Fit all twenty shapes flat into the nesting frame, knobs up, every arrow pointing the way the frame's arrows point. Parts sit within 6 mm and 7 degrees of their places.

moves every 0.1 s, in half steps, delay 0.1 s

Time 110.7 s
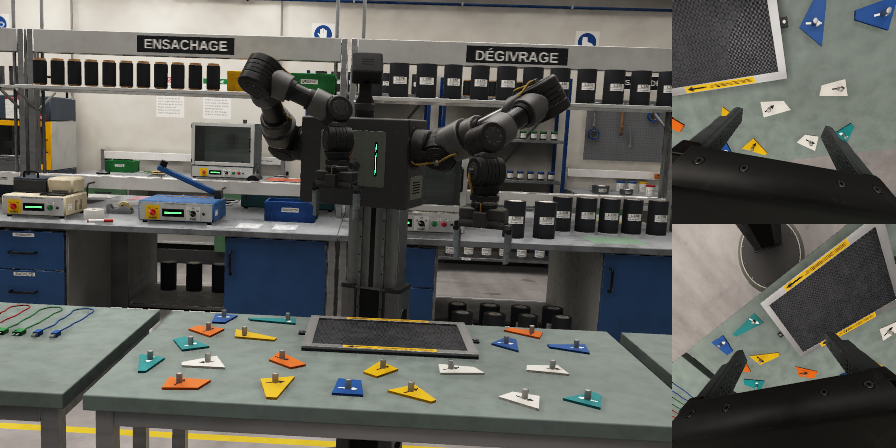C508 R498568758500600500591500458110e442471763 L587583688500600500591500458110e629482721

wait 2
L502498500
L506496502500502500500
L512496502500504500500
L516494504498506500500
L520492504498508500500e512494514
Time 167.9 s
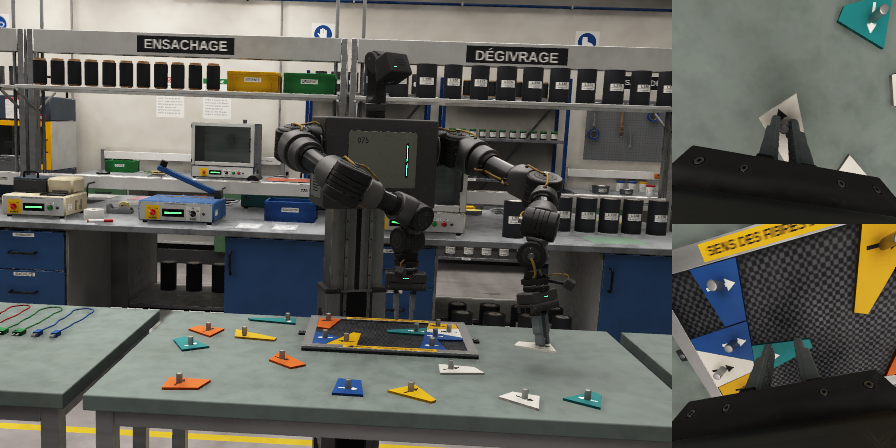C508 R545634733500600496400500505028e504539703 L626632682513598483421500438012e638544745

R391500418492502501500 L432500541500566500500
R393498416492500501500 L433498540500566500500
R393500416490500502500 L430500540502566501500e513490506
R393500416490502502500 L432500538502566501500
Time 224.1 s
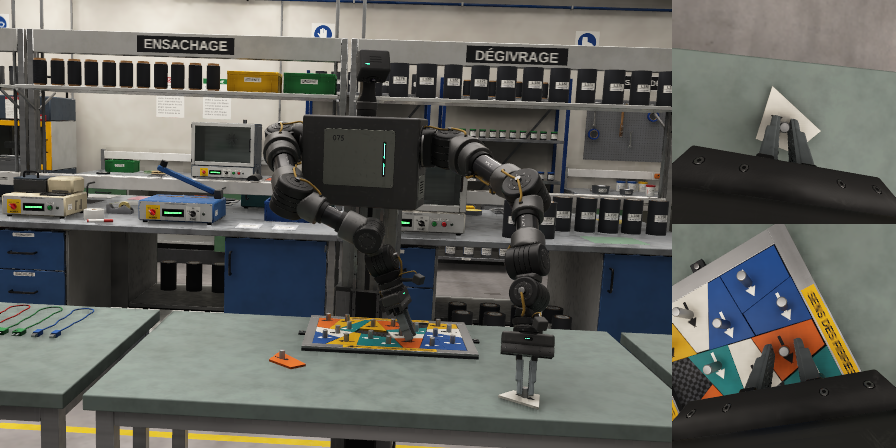C508 R551640716539591488470500405028e468552733 L603642625492591460402500520012e616542703

R483460495506514503500 L489438526500514500500
R468484488511526504500 L482458554500528500500
R451496479517540505500 L471480580502542500500
R434500470523556506500 L463496603502554500500e570482541
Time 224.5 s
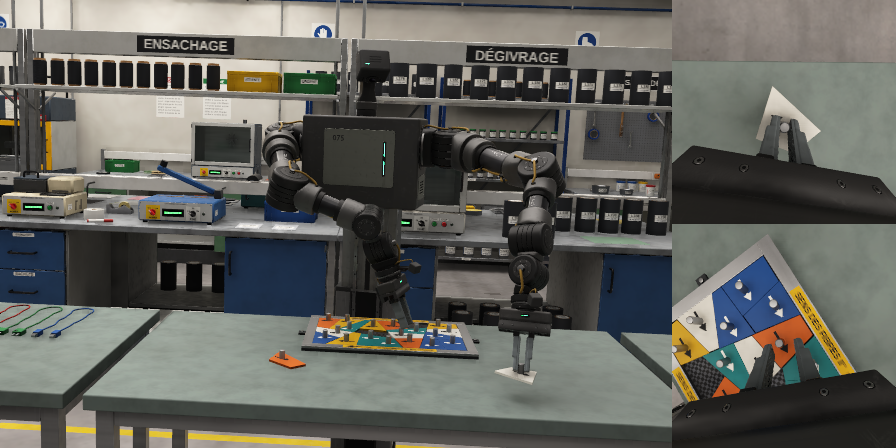C508 R546633715536593488458504409028e465547731 L600631632487591461405500533012e626531705

R425502466525566509500 L453500620502564500500
R421502463523570508500 L450500629500570502500e563496546
R419502465521570510500 L449498631500570502500e555498545
R419502465519570510500 L451500631502570500500
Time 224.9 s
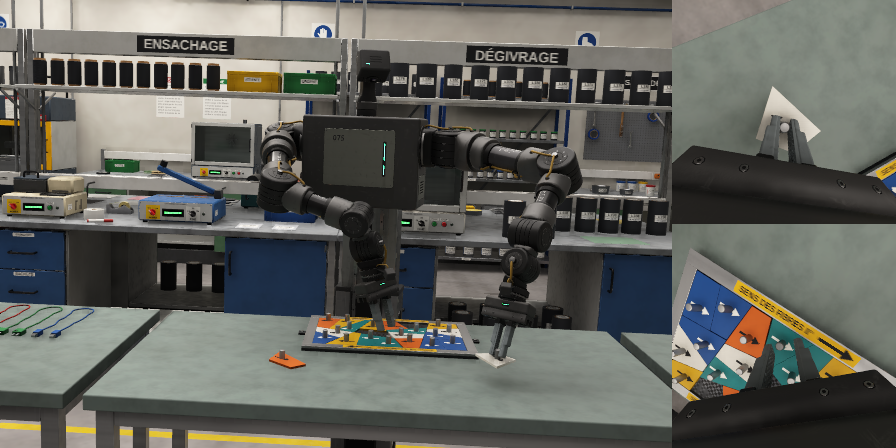C508 R531633708526596489422514439028e458547731 L592631656472591470428500570012e639528714

R419500463516572511500 L451500631502572500500
R420500461514572511500 L449500631502572500500e524504525
R417502462514574511500 L449500635502572502500
R419502465512574510500 L451500635500572500500
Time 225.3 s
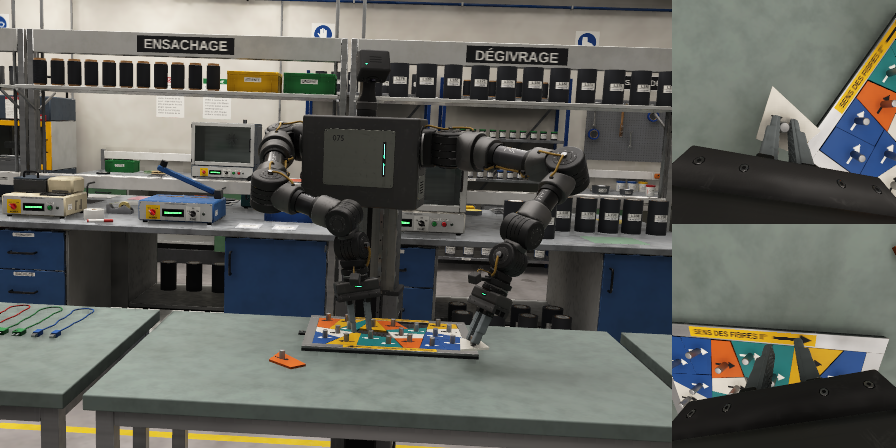C508 R515633700514599491402512486028e453548731 L582631683462591487470500595012e647527720

R419500465508574512500e487484495 L453500634500572500500
R419500463506572511500e494474491 L453500632502570500500
R419500463504572513500e496472491 L453500632502570500500e482518488
R419500463502574513500e499476494 L453500632502570500500
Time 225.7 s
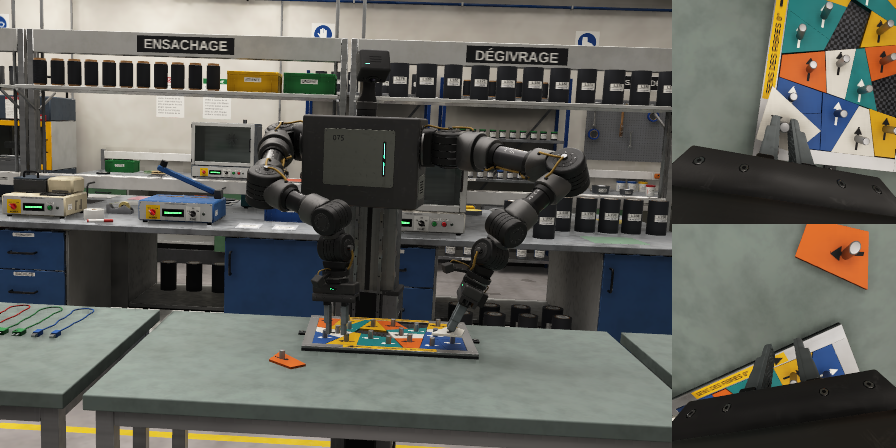C508 R498634693502600493407505537028e450545730 L573631709460591507518500598012e647528721

R419498463500574512500e501480494 L453502632502570500500
R419498463497574514500 L454500628500570500500
R419498463495574513500 L454500630500570500500
R425498466494570513500 L457498620500564500500
